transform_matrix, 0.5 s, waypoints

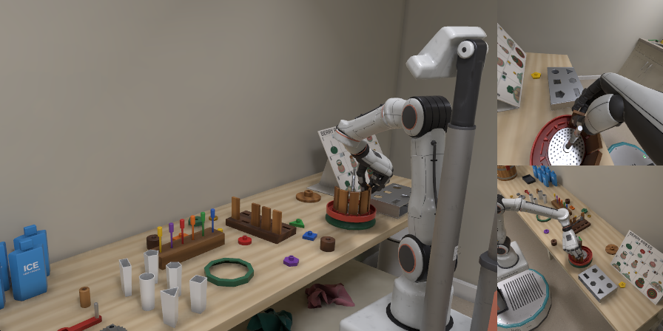R 515 -357 130, 30 -19 -93, -49 -87 2, 6, tips 21 51 177, 33 78 178, 9 79 178, -14 61 80, -31 60 72. Base. Camera -536 1112 734, 73 -62 -29, -64 -77 2
matrix: 0.818 -0.490 0.302 0.515 -0.453 -0.872 -0.186 -0.357 0.355 0.015 -0.935 0.130; gripper: 0.006; thumb: 0.021 0.051 0.177; index: 0.033 0.078 0.178; middle: 0.009 0.079 0.178; ring: -0.014 0.061 0.080; little: -0.031 0.060 0.072
base: 0.000 0.000 0.000

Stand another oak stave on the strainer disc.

matrix: 0.818 -0.490 0.302 0.514 -0.453 -0.872 -0.186 -0.357 0.355 0.015 -0.935 0.135; gripper: 0.028; thumb: 0.022 0.040 0.177; index: 0.033 0.091 0.178; middle: 0.009 0.091 0.178; ring: -0.014 0.056 0.084; little: -0.031 0.059 0.077
